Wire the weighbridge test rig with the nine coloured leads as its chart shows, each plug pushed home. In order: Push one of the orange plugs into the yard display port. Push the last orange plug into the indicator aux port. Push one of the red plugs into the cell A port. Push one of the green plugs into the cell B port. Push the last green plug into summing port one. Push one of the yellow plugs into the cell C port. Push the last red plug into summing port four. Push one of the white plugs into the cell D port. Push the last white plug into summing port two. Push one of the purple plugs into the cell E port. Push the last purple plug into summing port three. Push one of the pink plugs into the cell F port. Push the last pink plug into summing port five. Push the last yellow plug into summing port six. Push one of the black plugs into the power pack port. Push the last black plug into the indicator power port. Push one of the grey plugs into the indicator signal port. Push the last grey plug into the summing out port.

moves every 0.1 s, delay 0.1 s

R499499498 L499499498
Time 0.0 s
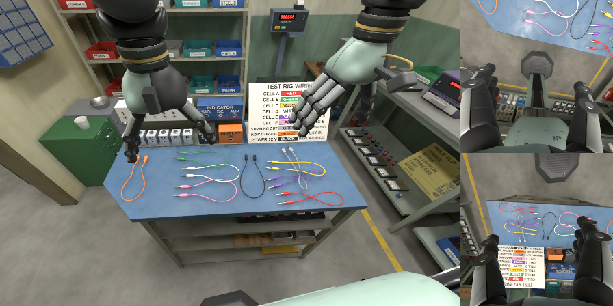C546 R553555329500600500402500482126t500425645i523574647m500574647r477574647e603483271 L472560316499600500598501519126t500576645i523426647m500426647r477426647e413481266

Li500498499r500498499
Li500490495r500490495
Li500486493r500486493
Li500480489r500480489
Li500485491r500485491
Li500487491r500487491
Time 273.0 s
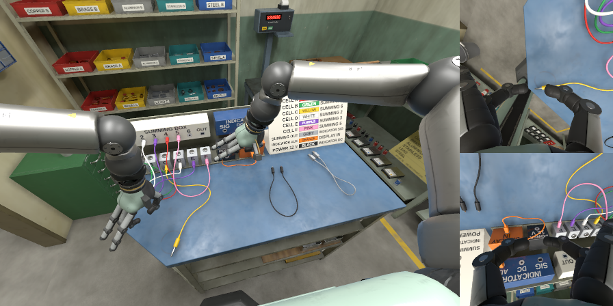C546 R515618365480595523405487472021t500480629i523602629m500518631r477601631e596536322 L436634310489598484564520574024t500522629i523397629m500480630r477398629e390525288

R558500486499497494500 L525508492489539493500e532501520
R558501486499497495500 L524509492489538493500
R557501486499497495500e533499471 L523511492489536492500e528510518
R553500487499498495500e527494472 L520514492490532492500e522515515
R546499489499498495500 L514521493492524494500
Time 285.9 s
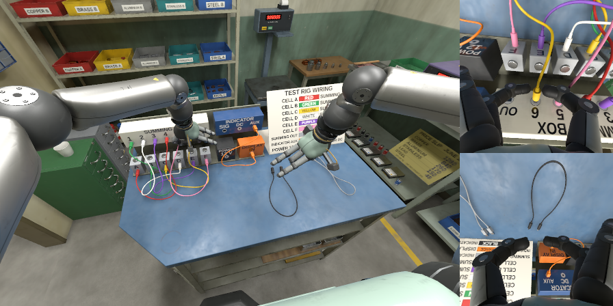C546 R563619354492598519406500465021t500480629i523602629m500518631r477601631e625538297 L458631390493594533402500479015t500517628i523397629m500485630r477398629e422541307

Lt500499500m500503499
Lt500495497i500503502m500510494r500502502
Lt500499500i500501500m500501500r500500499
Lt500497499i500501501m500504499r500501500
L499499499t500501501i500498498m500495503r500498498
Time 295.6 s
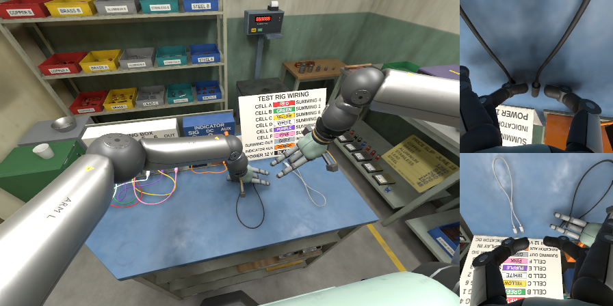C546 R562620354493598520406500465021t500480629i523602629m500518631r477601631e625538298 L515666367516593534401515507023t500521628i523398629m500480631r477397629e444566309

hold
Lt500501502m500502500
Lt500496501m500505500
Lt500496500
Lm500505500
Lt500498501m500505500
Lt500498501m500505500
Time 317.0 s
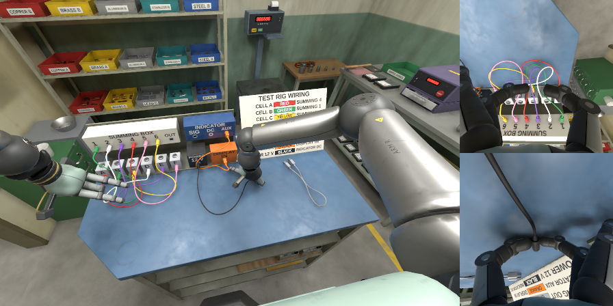C546 R526665371516593532425490565011t500484628i523602629m500512631r477600631e573557331 L396620322500598521400500499021t500520629i523397629m500482631r477397629e358540245

R501503499500500500500t500510494i500496503m500481486r500498501
R501501499t500514492i500493506m500476482r500495504
R500494499i500493505m500477484r500494505
R500485499t500515492i500494505m500476484r500495503
R501473499t500513494i500494505m500480488r500496503
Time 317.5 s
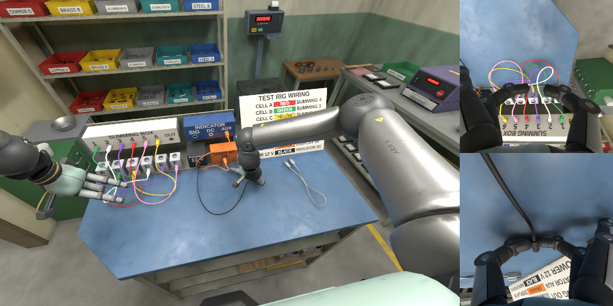C546 R526665371516593532425490565008t500484627i523597634m500510629r477593637e573556331 L396620322500598521400500499021t500520629i523397629m500482631r477397629e358540245

R502464499t500509495i500493504m500485491r500496503
R501453499t500507497i500493504m500489494r500494504e506473498
R500447499500499500500i500495503m500489493r500498501e501461497
R499442500500498500500t500508495i500493504m500486491e500453494
R496442501499497500500t500510494i500493504m500484489r500501500e497450491
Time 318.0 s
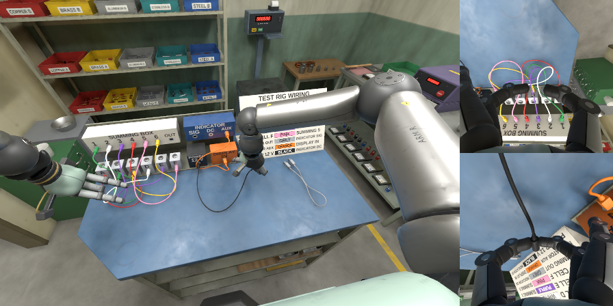C546 R525644371515593533425489565008t500485628i523587641m500510631r477586642e577543330 L396620322500598521400500499021t500520629i523397629m500482631r477397629e358540244

R492445501498495499500t500512493i500495502m500481487r500498501e494458491
R485451502498491500500t500511493i500497501m500482488r500498501e494475494
R474465503497484500500t500510494i500497501m500485490r500500499
R464480504497477501500i500497501m500484490
R454491505498471501500t500512493m500481488
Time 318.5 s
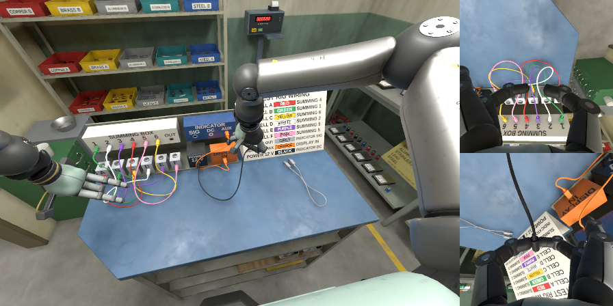C546 R518617372509594532415491552007t500485628i523580644m500510631r477582644e575524326 L396620322500598521400500499021t500520629i523397629m500482631r477397629e358540245

R449497505499468502500t500513491m500479485r500506496
R450503507500468502500t500510494i500498501m500484490r500505497e475505505
R453508511501471502500i500499501e474507505
R463517516501478502500t500512493m500482488r500505497e475514506
R472525522501484502500t500513491i500501500m500479485e476522507
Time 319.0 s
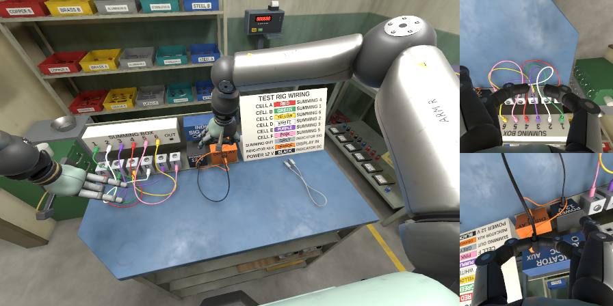C546 R491617377490595530401490499007t500485628i523577646m500510631r477584643e563525328 L396620322500598521400500499021t500520629i523397629m500482631r477397629e358540245

R482528524501490502500t500515490m500477483e479523506
R491525523m500476482
R496520519501499501500t500517489m500474481
R498515514r500502499
R500508507t500516490m500476483
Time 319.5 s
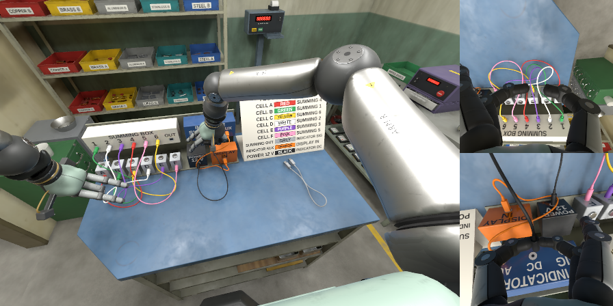C546 R481630388483595528402488482007t500485628i523578646m500510631r477587641e552535330 L396620321500598521400500499021t500520629i523397629m500482631r477397629e358540244

Rt500513493i500498500m500481488r500500499
Rt500509495i500497501m500486492r500499501
Ri500498500m500487493r500498501
Ri500501500r500496502
Rr500498501
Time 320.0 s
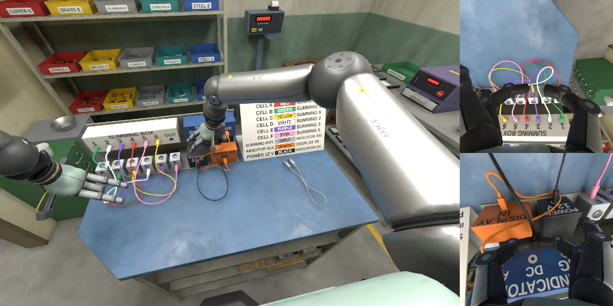C546 R480632391483594529402488482007t500485629i523575646m500510631r477587641e551537331 L396620322500598521400500499021t500520629i523397629m500482631r477397629e358540245

Rr500498501
Rr500498501
hold
hold
R502499499
Ri500501499r500498501
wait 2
R503498504499500500500
R505497509498500500500
R505497510498500500500
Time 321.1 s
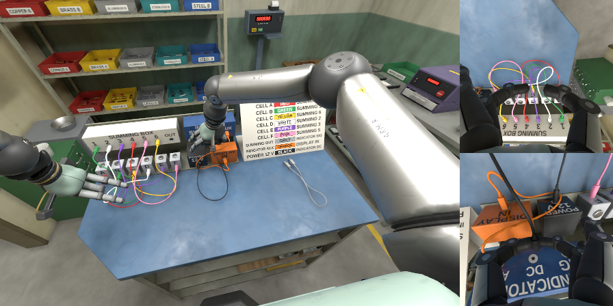C546 R481632392483594528402488482007t500485629i523578645m500510631r477581644e550537331 L396620322500598521400500499021t500520629i523397629m500482631r477397629e358540245

R505497510498500500500
R504497506
hold
hold
hold
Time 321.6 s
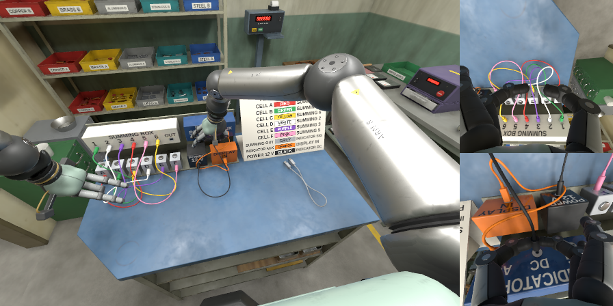C546 R482631396483595525402488483007t500485629i523578645m500510631r477581644e549538331 L396620322500598521400500499021t500520629i523397629m500482631r477397629e358540244

hold
R500499501
R499499504501498500500
R499499505501497500500
R500498505500497500500
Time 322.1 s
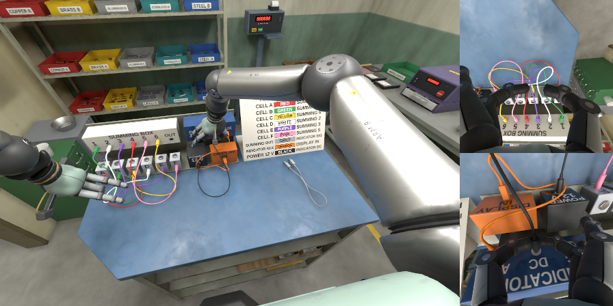C546 R482631397483595526403488481007t500485629i523578645m500510631r477581644e548538331 L396620322500598521400500499021t500520629i523397629m500482631r477397629e358540244

R500498505500496500500
R499498507501496500500t500510494m500486492r500499500
Rt500512493m500483490
R499498504500499501500t500513491m500481487
R500499502t500515490m500479486r500497501
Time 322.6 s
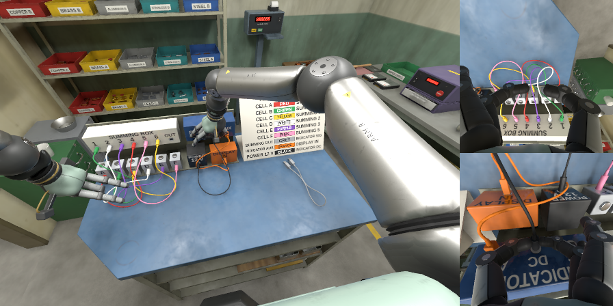C546 R481631399482595525404489476007t500485629i523578645m500510631r477580644e545539331 L396620322500598521400500499021t500520629i523397629m500482631r477397629e358540245

R500499499t500516488m500477483
Rt500518487m500474481
hold
hold
Rt500514491m500480487
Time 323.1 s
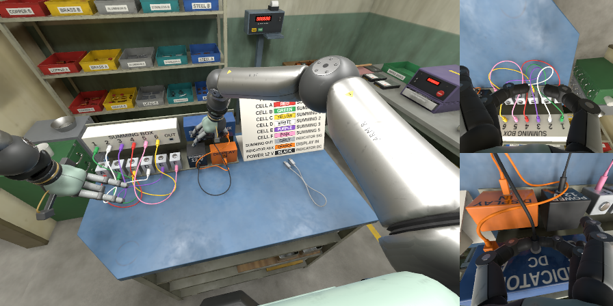C546 R482631399482595524404488476007t500485629i523578645m500509631r477579645e546539331 L396620322500598521400500499021t500520629i523397629m500482631r477397629e358540245

Rt500505497m500492496r500499500
Rt500499500m500499500r500501500
Rm500501500r500501500
Rt500499500
Rm500501499r500499500
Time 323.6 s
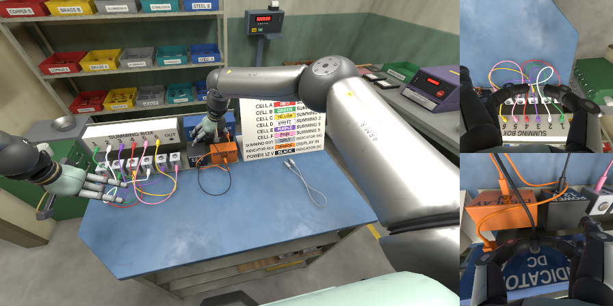C546 R481631399482595525404488475010t500483629i523578645m500511632r477579645e546539331 L396620322500598521400500499021t500520629i523397629m500482631r477397629e358540245

Rt500497499m500503499
Rt500495500i500508496m500507499r500505497
Ri500514492r500512494
Rt500499500i500514492m500503499r500517490
R502500498501501500500t500501500i500513492m500501500r500523484
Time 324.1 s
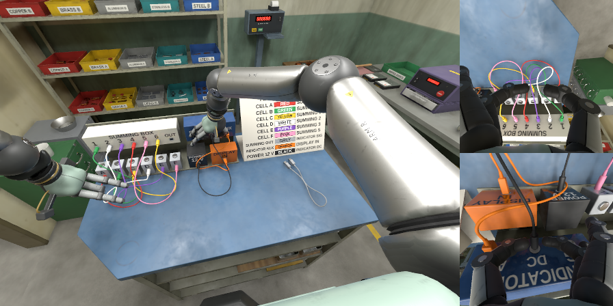C546 R481631399482595525404488475020t500479629i523587640m500517631r477586641e546539331 L396620322500598521400500499021t500520629i523397629m500482631r477397629e358540245

R504503492504505500500t500502500i500510493r500514489
R505506486506509500500i500508494r500507494
R505504489i500507495r500501499
R503501495501502500500t500501500r500503497
Rm500499500
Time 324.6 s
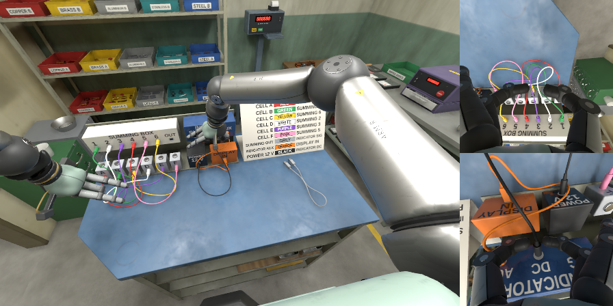C546 R483633396484594532402489483019t500481629i523601630m500517631r477600631e551538331 L396620322500598521400500499021t500520629i523397629m500482631r477397629e358540245

Rr500503497
Rr500503497
Rr500502498
Rt500501500m500498500
Rt500505500m500495500
Rm500495500
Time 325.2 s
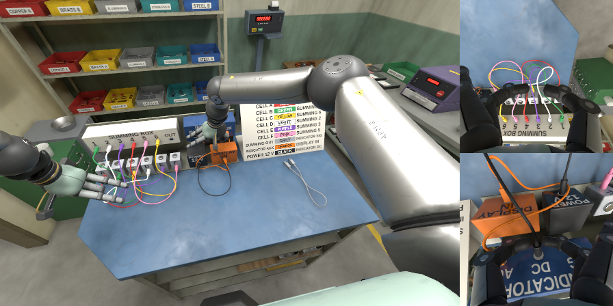C546 R483633395484594532402489483016t500482629i523602629m500515631r477600632e551538331 L396620322500598521400500499021t500520629i523397629m500482631r477397629e358540245

Rm500495500
Rt500504500m500495500
Rm500495500
Rt500504500m500495500
Rt500499500m500499500
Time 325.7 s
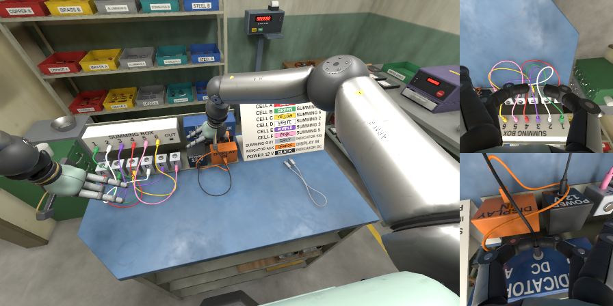C546 R483633395484594532402489483004t500487629i523602629m500509631r477600632e551538331 L396620322500598521400500499021t500520629i523397629m500482631r477397629e358540245

Rt500503498i500499501m500495497r500502498
Rt500506497i500495504m500490494r500499501
Rt500508495i500494505m500487492r500496504
R501497500501499500500t500507496i500494505m500488493r500494505
R501496501i500494505r500493505
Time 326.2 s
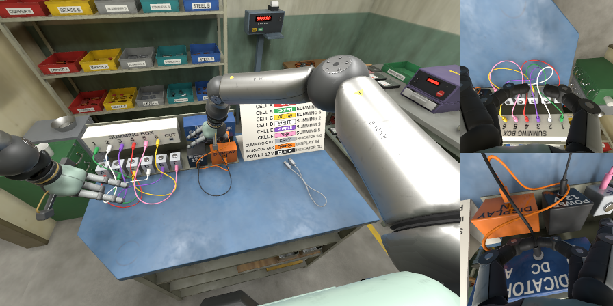C546 R483633395484594532402489483001t500489629i523598633m500507631r477597634e551538331 L396620322500598521400500499021t500520629i523397629m500482631r477397629e358540245

R500496503501497500500i500494505r500494504
R500497506500496500500i500493505r500495503
R499498510500497500500r500495503
R499498512r500494504
Ri500497502r500494504
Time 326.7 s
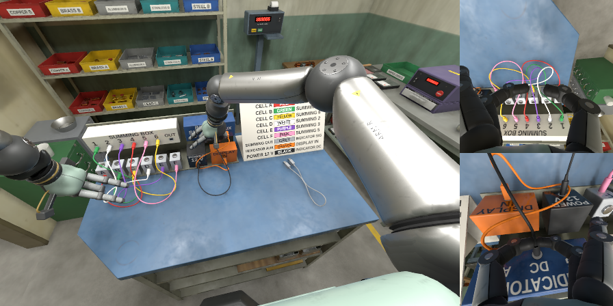C546 R482632397483594531403490478000t500489628i523589640m500507631r477588640e549539332 L396620322500598521400500499021t500520629i523397629m500482631r477397629e358540246

hold
R501498504i500497502r500499500
R502498500i500499500r500501499e501495499
Re500496499
Ri500499500r500498501
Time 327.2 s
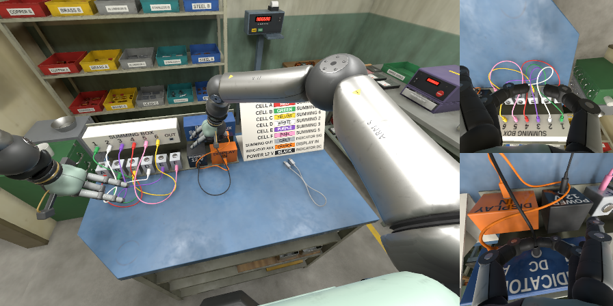C546 R482632397483594531403490478000t500489628i523586642m500507631r477584643e549538331 L396620322500598521400500499021t500520629i523397629m500482631r477397629e358540245

Ri500496502
hold
Ri500496502
Rt500503497i500503498m500494495r500504497
Rt500498499i500513492m500503498r500512492
